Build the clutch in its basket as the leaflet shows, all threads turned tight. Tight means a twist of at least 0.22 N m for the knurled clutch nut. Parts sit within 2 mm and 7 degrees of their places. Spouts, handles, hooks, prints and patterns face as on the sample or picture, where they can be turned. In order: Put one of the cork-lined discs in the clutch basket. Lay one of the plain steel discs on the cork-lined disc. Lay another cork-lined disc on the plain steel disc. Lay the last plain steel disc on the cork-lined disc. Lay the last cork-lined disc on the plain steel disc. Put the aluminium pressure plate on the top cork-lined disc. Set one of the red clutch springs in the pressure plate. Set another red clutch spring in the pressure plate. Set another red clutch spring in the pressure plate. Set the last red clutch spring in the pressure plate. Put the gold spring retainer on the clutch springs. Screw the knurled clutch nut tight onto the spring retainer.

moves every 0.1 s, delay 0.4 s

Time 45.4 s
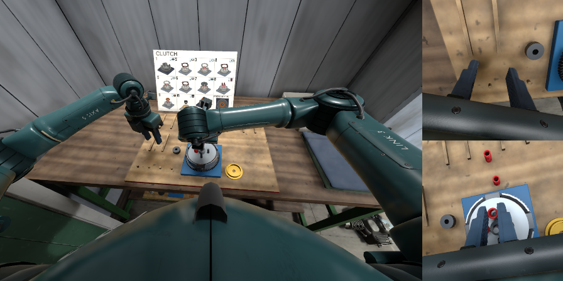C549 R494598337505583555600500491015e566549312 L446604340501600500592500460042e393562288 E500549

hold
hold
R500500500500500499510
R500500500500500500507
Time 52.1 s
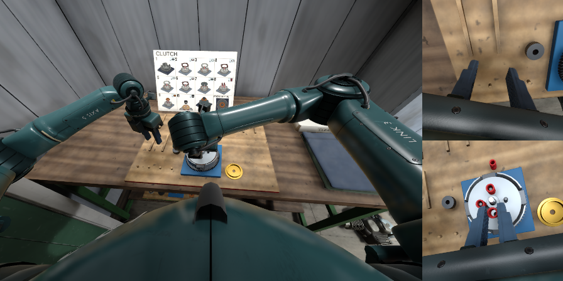C549 R493593325505584554600500491015e564542312 L445604340501600500592500460042e393562288 E500549

R500513500
R500513500
R500509500
R500505500
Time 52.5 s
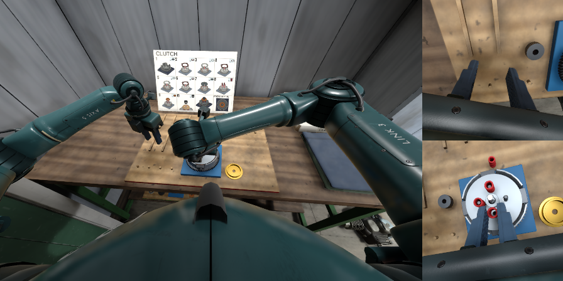C549 R493597325505583555600499491015e563544312 L445604340501600500592500460042e393562288 E500549

hold
hold
hold
R500499500500500500510
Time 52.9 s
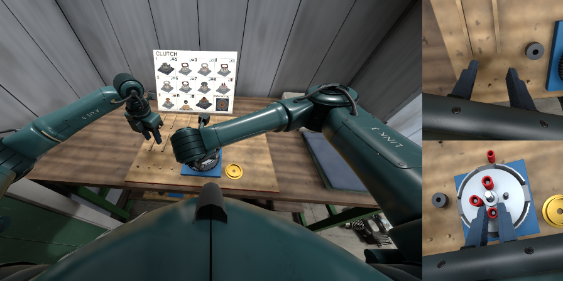C549 R493601325505583555600499491015e562546312 L445604340501600500592500460042e393562288 E500549

R500499500500500500507
hold
hold
hold
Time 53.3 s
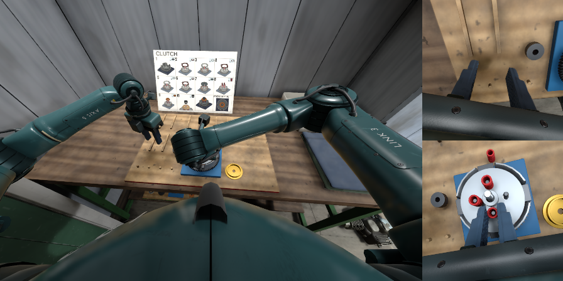C549 R493602325505583555600499491015e562547312 L445604340501600500592500460042e393562288 E500549

hold
R500494500500499500500
R500482501500498500500
R500476502500493500500
R499478503500486501500
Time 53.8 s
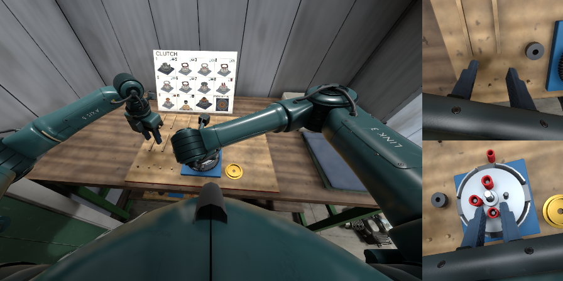C549 R493602325505583555600499491022e562547312 L445604340501600500592500460042e393562288 E500549

R498484505500482501500
R499487507500480500500
R499491509500480500500
R500494511500480500500e524493496
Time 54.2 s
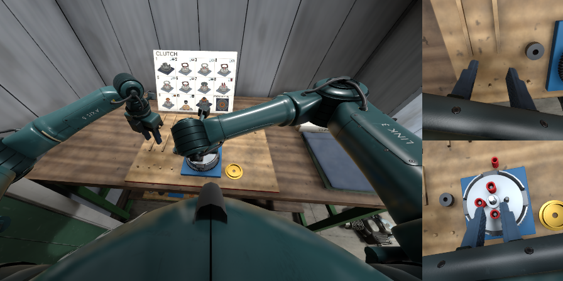C549 R493595326501583555600500499022e564543312 L446604340501600500592500460042e393562288 E500549

R501497512500481501500e523493494
R501499512500481501500e523498494
R501501512500480500500e521501494
R501502512500480500500
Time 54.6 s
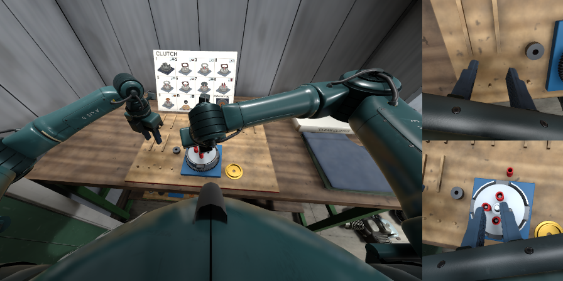C549 R493590329485583553596500528022e574539311 L445604340501600500592500460042e393562288 E500549

R501504511500480500500
R501504511500480501500
R501504511500480501500
R501504511500480500500
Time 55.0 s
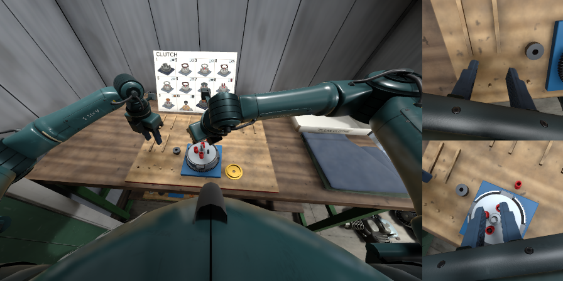C549 R493590334470583547584500554022e583538309 L445604340501600500592500460042e392562288 E500549

R501505511501480500500
R502505511501480500500
R502505510500480500500
R502506509500480500500
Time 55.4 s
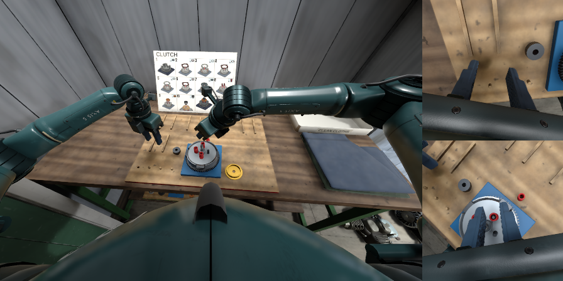C549 R494592339458583535565500576022e590539306 L445605340501600500592500460042e392562288 E500549

R502506509500480500500
R502506509501480500500
R502508509501480500500
R502508509501480500500
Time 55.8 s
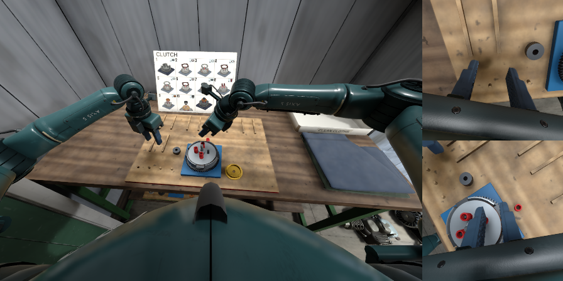C549 R494594343450584522539500592022e592541305 L445604340501600500592500460042e393562288 E500549

R503509508500480500500
R502509507500480500500
R503512509501481500500
R503516511501482500500
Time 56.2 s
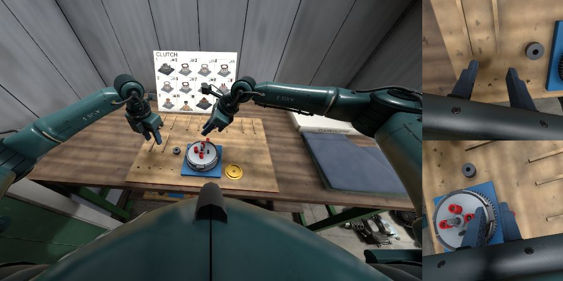C549 R495597347446584506511500599022e590546306 L445604340501600500592500460042e393562288 E500549

R504519511501487500500
R503518508
R502513505500499500500
R500506502500500500500
